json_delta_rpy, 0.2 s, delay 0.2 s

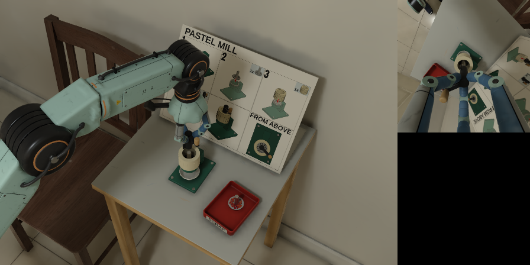R 608 -7 193, 0 0 -100, 93 36 0, 14, tips 0 -14 145, 13 7 145, -14 8 145. Base. Camera 136 -567 1128, 42 46 -79, 74 -67 0

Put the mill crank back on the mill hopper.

{"arm": {"position": {"x": 0.1, "y": -0.2, "z": -9.5}, "rotation": {"roll": -0.2, "pitch": -0.3, "yaw": 0.0}, "grip": 0.00, "middle": {"middle_x": 1.2, "middle_y": 0.3, "middle_z": -1.0}}}
